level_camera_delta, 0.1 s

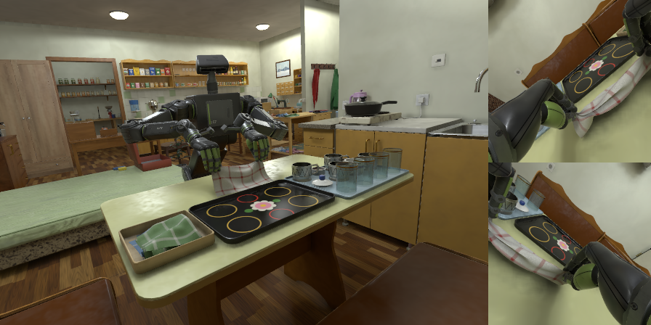R -122 241 933, 23 93 -27, 63 -36 -69, 0, tips 15 38 125, 20 51 126, 4 50 126, -12 47 122, -28 49 109. L 41 240 1046, 15 94 -32, -40 35 85, 0, tips 12 -37 124, 21 -47 124, 4 -50 125, -13 -47 122, -28 -49 109. Base. Camera 328, -2 23 97, 100 7 0

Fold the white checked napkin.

R489509520498500499500t502519493i499489496m500494498r500500500l500500500 L488509521498500499500t504481493i499509496m500504498r500500500 B500500500
